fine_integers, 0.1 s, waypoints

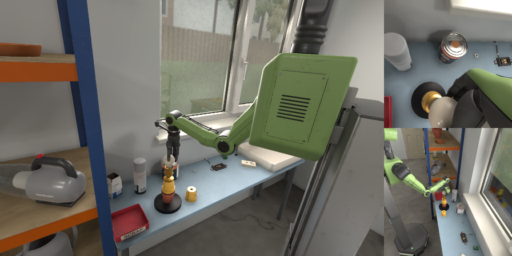R 535 -171 290, -20 52 -83, 27 -78 -56, 51, tips 11 12 124, 21 79 126, 4 78 125, -12 75 122. Base. Camera 55 555 812, 42 -83 -36, -88 -47 7
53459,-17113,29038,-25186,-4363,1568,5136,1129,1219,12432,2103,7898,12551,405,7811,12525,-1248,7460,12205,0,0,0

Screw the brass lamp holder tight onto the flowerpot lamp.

53476,-17141,29030,-25142,-4669,1776,3633,1411,1607,12438,2104,7704,12553,405,7694,12490,-1250,7445,12204,1,-1,3
